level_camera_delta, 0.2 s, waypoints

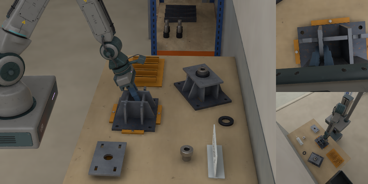R -34 875 1380, 38 92 -3, -10 1 -99, 8. Base. Camera 935, -2 53 85, 100 4 0

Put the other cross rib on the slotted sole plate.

R499504500500499500493 B500500500
